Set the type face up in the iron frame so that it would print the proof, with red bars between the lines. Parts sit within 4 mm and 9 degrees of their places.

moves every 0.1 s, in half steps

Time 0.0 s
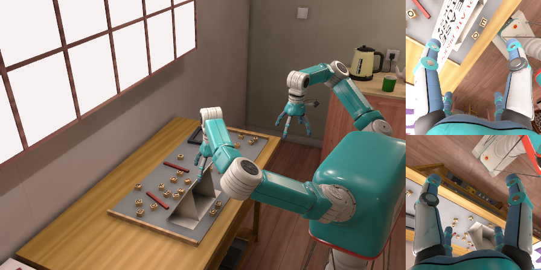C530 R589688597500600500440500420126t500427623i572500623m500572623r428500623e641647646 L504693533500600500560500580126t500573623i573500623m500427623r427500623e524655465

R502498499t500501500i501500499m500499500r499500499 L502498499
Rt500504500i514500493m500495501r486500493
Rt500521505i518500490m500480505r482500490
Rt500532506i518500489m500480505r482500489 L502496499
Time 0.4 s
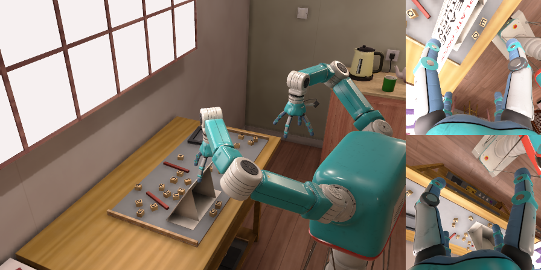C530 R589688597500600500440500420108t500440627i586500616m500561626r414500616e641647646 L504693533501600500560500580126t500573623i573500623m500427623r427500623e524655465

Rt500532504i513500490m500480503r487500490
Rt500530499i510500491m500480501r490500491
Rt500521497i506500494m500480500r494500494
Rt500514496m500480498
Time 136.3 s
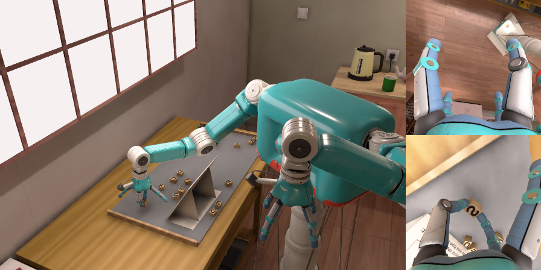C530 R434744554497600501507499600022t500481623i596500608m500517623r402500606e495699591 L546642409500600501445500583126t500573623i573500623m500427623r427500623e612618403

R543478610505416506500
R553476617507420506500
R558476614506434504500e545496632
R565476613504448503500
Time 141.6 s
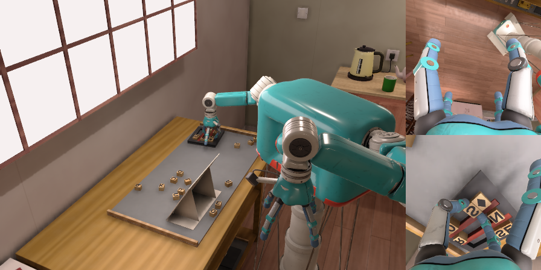C530 R505749687504600499405504531022t500481623i596500608m500517623r402500606e570681665 L546642409500600501445500583126t500573623i573500623m500427623r427500623e612618403

hold
Rt500492500m500508500
Rt500487499m500509499
Rt500485499m500508499
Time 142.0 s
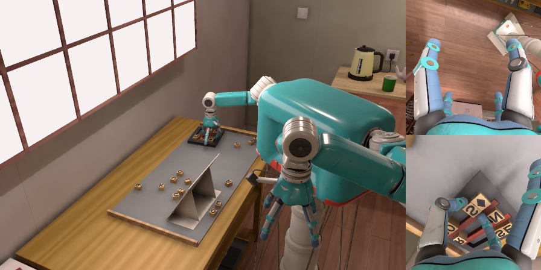C530 R504749687503600499405504531033t500475623i596500608m500521622r402500606e570681665 L546642409500600501445500583126t500573623i573500623m500427623r427500623e612618403

Rt500497500m500504500
Rt500505501m500500501
Rt500508500
Rm500498501
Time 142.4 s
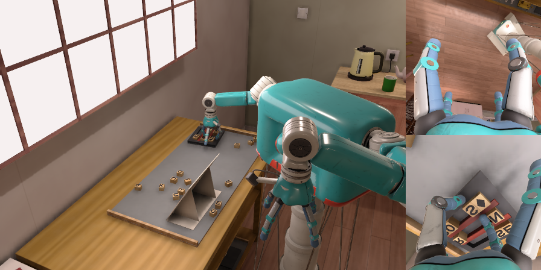C530 R504749687503600499405504531037t500474623i596500608m500525623r402500606e570681665 L546642409500600501445500583126t500573623i573500623m500427623r427500623e612618403

Rt500503500
hold
hold
hold
R503490501
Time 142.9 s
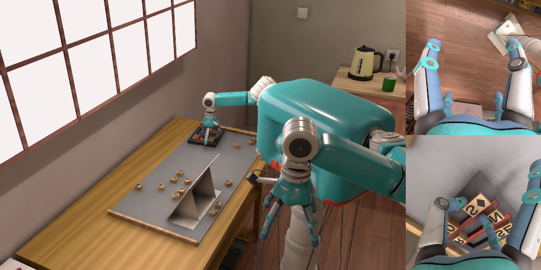C530 R505749687503600499405504531033t500477623i596500608m500523623r402500606e570681665 L546642409500600501445500583126t500573623i573500623m500427623r427500623e612618403

R500480500
R494468492
R483462479
R461474454
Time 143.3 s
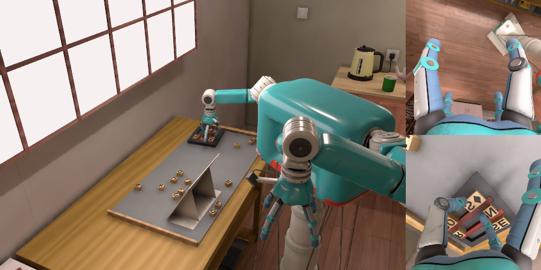C530 R503743685503600499405504531033t500477623i596500608m500523623r402500606e571679666 L546642409500600501445500583126t500573623i573500623m500427623r427500623e612618403

R442490428500498500500
R426498409
R418498402498498501500
R417498400498498501500
